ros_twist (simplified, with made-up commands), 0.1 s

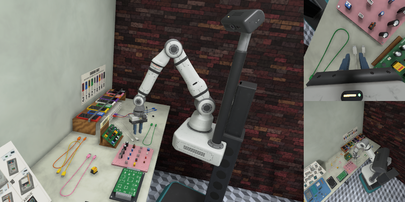R 409 195 859, -6 3 -100, 51 86 0, 28. Base. Camera -156 1207 1549, 40 -84 -37, -87 -47 12

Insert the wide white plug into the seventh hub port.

twist: {linear: {x: -0.006, y: 0.008, z: -0.072}, angular: {x: -0.21, y: -0.33, z: 0.04}}
gripper: {position: 0.028}
cmd_vel: {linear: {x: 0.000, y: 0.000}, angular: {z: 0.00}}
